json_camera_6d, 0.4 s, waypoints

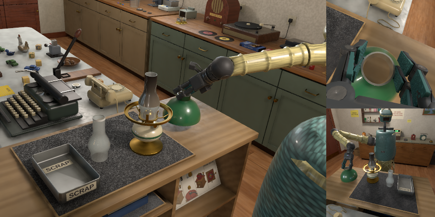R 87 -74 1388, -59 35 73, 67 -29 68, 58. Camera 742, 8 -88 -47
{"arm": {"position": [0.087, -0.074, 1.388], "rotation": [-0.452, -0.890, 0.058, 0.667, -0.294, 0.684], "gripper": 0.058}}

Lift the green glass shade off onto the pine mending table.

{"arm": {"position": [0.084, -0.035, 1.408], "rotation": [-0.455, -0.889, 0.060, 0.666, -0.295, 0.685], "gripper": 0.046}}
